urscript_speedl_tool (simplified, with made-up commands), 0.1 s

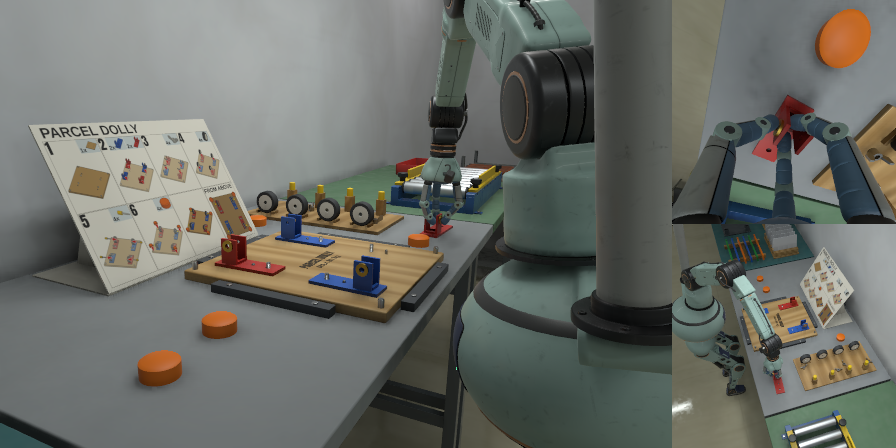R 253 272 1177, 0 100 0, -86 0 51, 13, tips 0 -15 146, 13 7 147, -12 7 147. Base. Camera 1114, 1 24 97, 100 -2 0

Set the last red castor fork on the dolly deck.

speedl(in_tool([0.000, 0.000, 0.000, 0.00, 0.00, 0.00]), a=5)
rq_move(246)
set_thumb([0.000, -0.010, -0.010])
set_index([-0.011, -0.007, 0.000])
set_middle([0.013, -0.007, -0.009])
set_base([0.000, 0.000, 0.00])
